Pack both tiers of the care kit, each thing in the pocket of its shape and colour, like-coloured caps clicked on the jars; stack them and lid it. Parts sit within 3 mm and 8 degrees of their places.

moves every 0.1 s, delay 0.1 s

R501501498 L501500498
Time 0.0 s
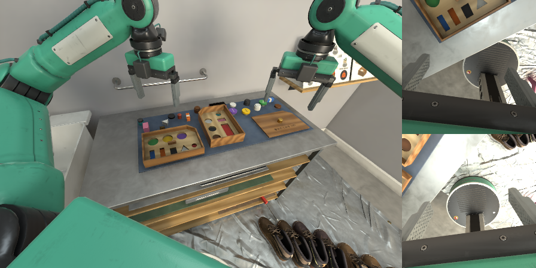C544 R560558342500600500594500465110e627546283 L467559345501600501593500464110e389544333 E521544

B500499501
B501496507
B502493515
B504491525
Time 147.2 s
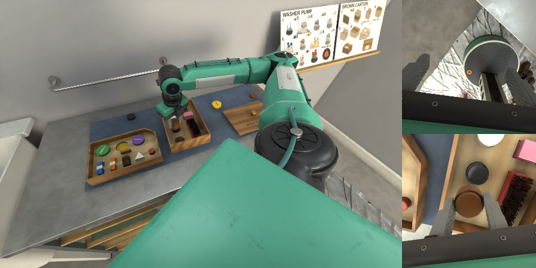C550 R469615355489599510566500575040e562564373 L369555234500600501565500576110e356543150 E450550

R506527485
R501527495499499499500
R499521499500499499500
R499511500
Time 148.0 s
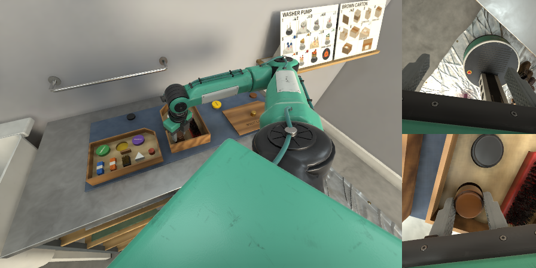C550 R471626351489599509564500577040e563567373 L369555234500600501565500576110e356543150 E450550

hold
R498501500
hold
hold
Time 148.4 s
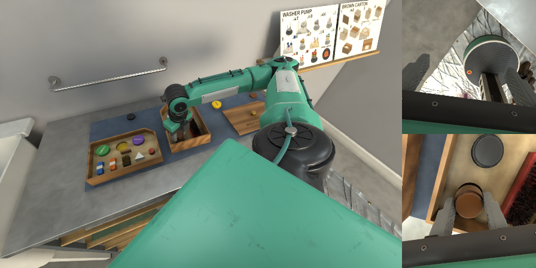C550 R471626351489599509564500577040e563567373 L369555234500600501565500576110e356543150 E450550

R498501500
hold
hold
R499503500
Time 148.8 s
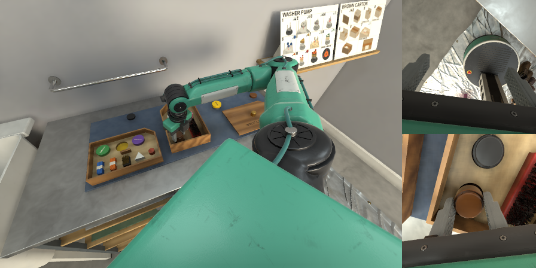C550 R471626351489599509564500577040e563567373 L369555234500600501565500576110e356543150 E450550

R500504500
R500505500
R499506500
R498507500
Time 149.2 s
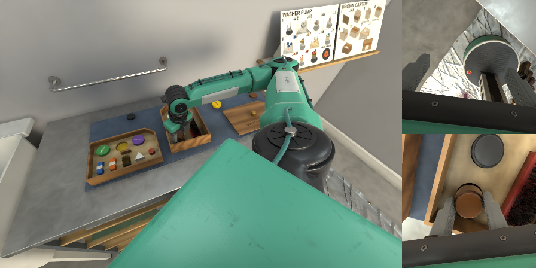C550 R471627351489599509564500577040e563567373 L369555234500600501565500576110e356543150 E450550

R498508500
R499509500
R499508500
R499505500
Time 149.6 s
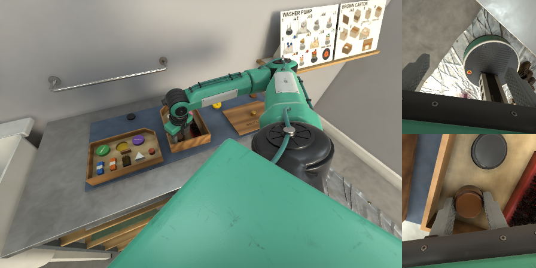C550 R471631351489599509564500577040e563568373 L369555234500600501565500576110e356543150 E450550

hold
hold
R498502500500500500514
R498502500500500500508e510491498
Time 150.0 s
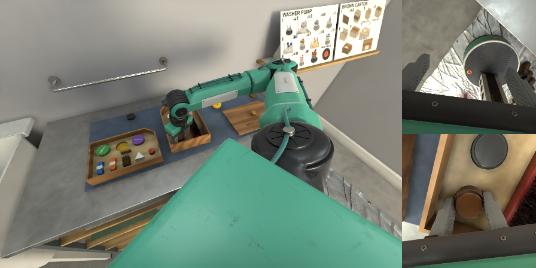C550 R471631351489599509564500577040e563569373 L369555234500600501565500576110e356543150 E450550

Re510491498
hold
R499500499
R499493499
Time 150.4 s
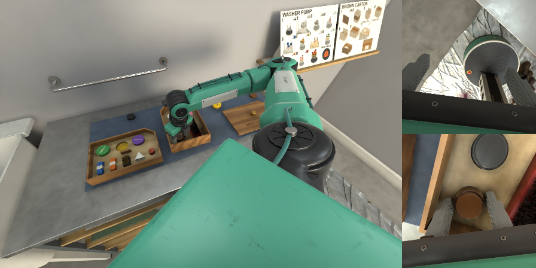C550 R471631351489599509564500577048e563567373 L369555234500600501565500576110e356543150 E450550

R501484500
R505473503
R511466507500501500500
R523477517499502499500
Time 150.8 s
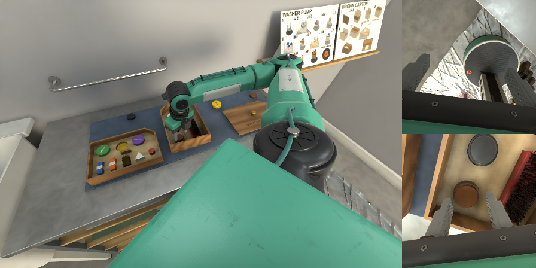C550 R474620352489599509564500577048e567563372 L369555234500600501565500576110e356543150 E450550

R533493528499502498500
R538500534499503499500
R539501534499503499500
R539502534499503498500
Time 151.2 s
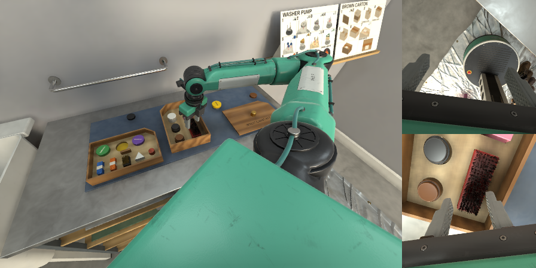C550 R490617366491599507567501574048e585558362 L369555234500600501565500576110e356543150 E450550

R538501534499502498500
R537501534499502499500
R538501534499503498500
R539501534499503498500
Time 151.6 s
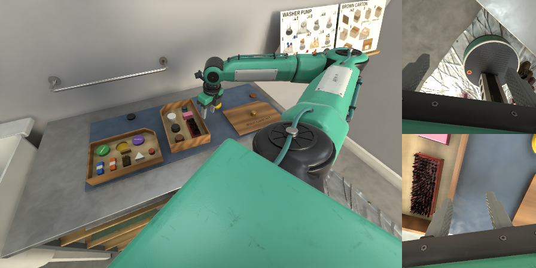C550 R507618381493600506570501572048e598553353 L369555234500600501565500576110e356543150 E450550

R538501534499503499500
R538502534500503498500
R538502533500503498500e517496482
R538501533499503499500
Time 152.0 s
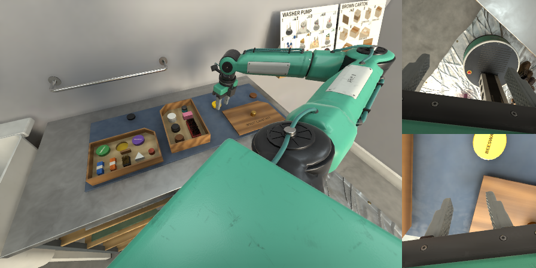C550 R525618396495600505573500569048e604550346 L369555234500600501565500576110e356544150 E450550

R538501534499503499500
R539501534499503498500
R538500534499503498500
R538500534500502498500
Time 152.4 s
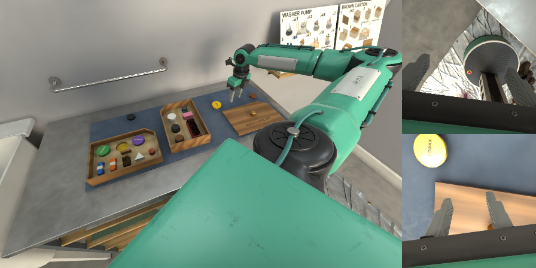C550 R542618411496600502576501565048e606549344 L369555234500600501565500576110e356544150 E450550

R538501533500502498500
R538501533499503498500
R538501533499503498500
R536501533499503499500
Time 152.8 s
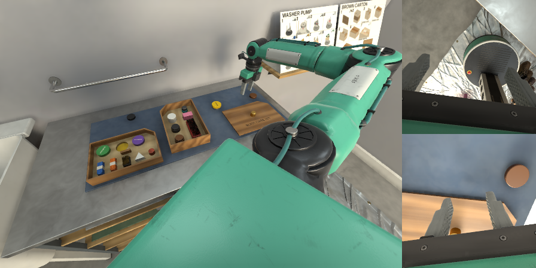C550 R559619426498600501578501563048e604550346 L369555234500600501565500576110e356544150 E450550

R534501530500503499500
R526501523500502498500
R516500515
R506500507
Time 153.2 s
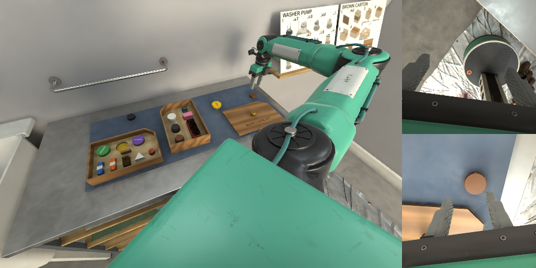C550 R571619436499600500580501560048e601551350 L369555234500600501565500576110e356544150 E450550

hold
hold
hold
hold
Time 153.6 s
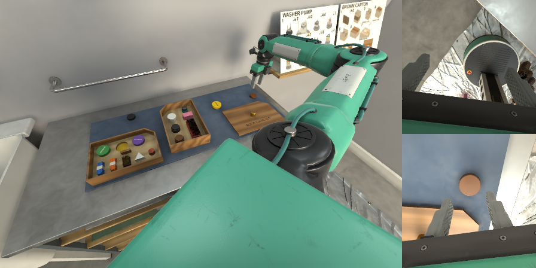C550 R572619437500600500580500560048e601551350 L369555233500600501565500576110e356544150 E450550

hold
hold
R500500499
R500500498
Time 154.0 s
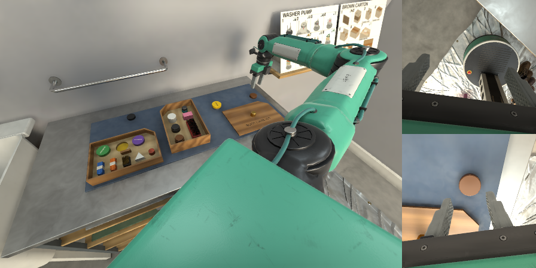C550 R572619437500600500580500560048e601551349 L369555233500600501565500576110e356544149 E450550

hold
hold
hold
R499505500500500500510
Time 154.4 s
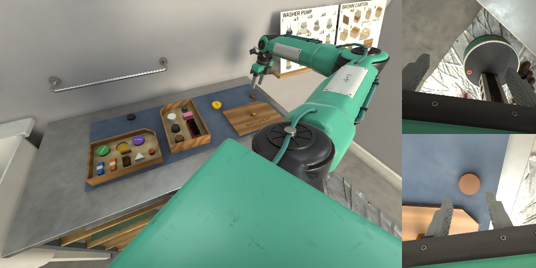C550 R572619437500600500580500560048e601551349 L369555233500600501565500576110e356544150 E450550

R499512500
R498521501
R498527501500501500500
R499528500
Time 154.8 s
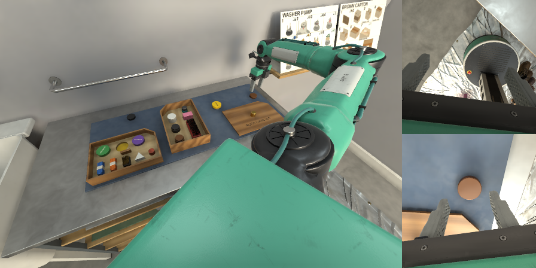C550 R572627437500600500580500560058e600552351 L369555233500600501565500576110e356544150 E450550

R499525499500500500500
R499520499
R499514500
R499507500
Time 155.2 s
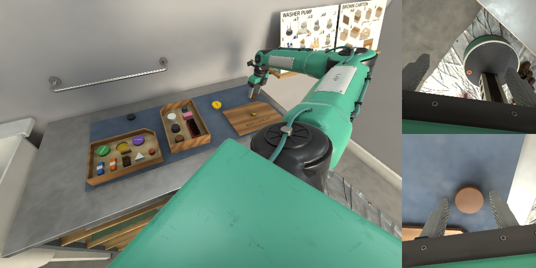C550 R572636437500600500580500560058e598553352 L369555233500600501565500576110e356544149 E450550

hold
hold
hold
R498501500500500500471
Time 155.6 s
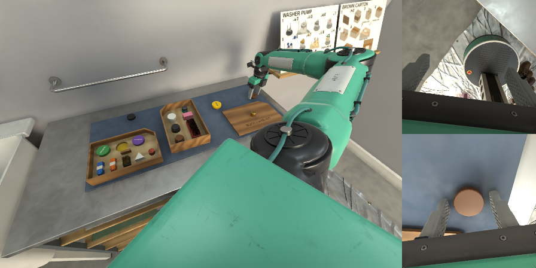C550 R572636437499600500580500560058e598553352 L369555233500600501565500576110e356544150 E450550

hold
hold
hold
R498496499
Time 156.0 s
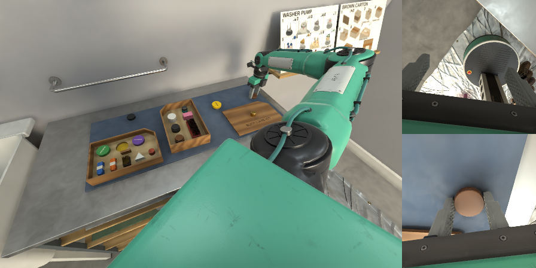C550 R572636437499600500580500560042e598553352 L369555233500600501565500576110e356544150 E450550

R498488499
R495476496e508500494
R489464492
R479463484
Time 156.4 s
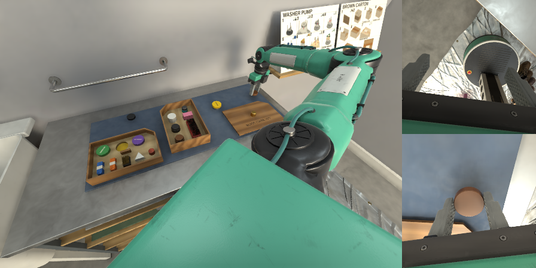C550 R570626435499600501580500560042e601551349 L369555233500600501565500576110e356543150 E450550

R470472475
R462484470499500500500
R459494467
R457500466
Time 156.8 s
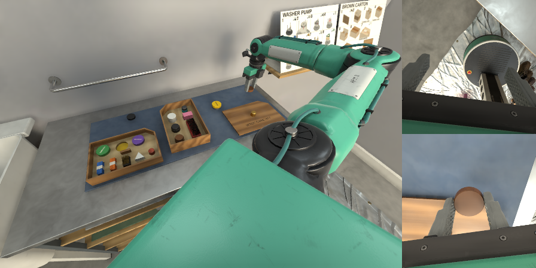C550 R556617423500600501580500560042e605549345 L369555234500600501565500576110e356543150 E450550

R457502465e504502496
R457502465
R457501465
R458502466499501500500
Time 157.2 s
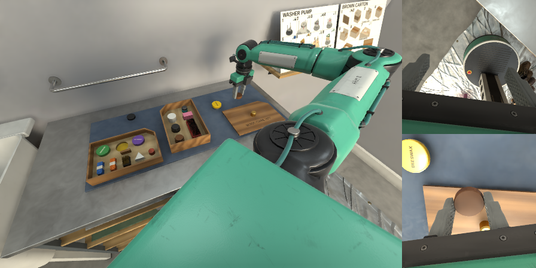C550 R538617407500600500580500560042e605550346 L369555234500600501565500576110e356544150 E450550

R457502466
R457501465
R458501465
R457501466
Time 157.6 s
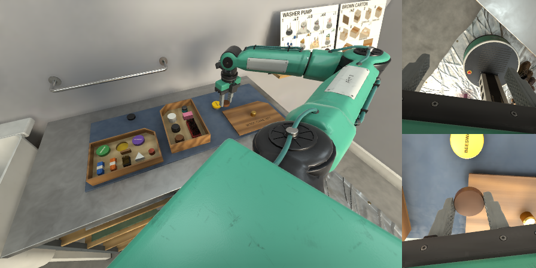C550 R520617392500600500581500559042e600552350 L369555234500600501565500576110e356544150 E450550

R457501466
R458502466
R458502466
R458501466
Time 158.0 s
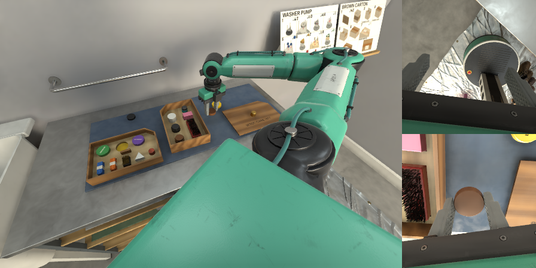C550 R503617377500600500581500559042e591556359 L369555234500600501565500576110e356543150 E450550

R458501465
R458501466
R458502466e471507517
R458504466499501500500e468504517
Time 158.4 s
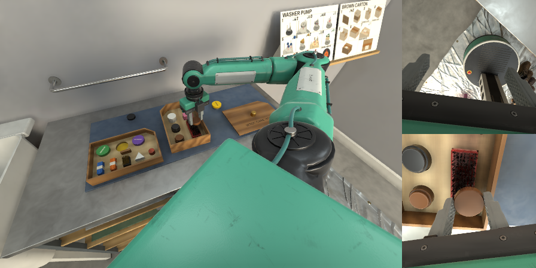C550 R485617362500600500581500559042e575562368 L369555234500600501565500576110e356544150 E450550

R460508467e467506515
R468513474e473511509
R480515485e488509503
R491513494500500501500e502502499
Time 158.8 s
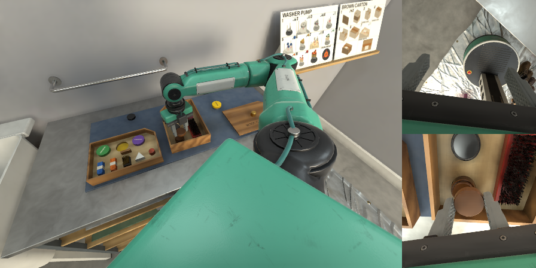C550 R472622351501600499581500558042e560567374 L369556234500600501565500576110e357544150 E450550

R497507498
hold
hold
hold
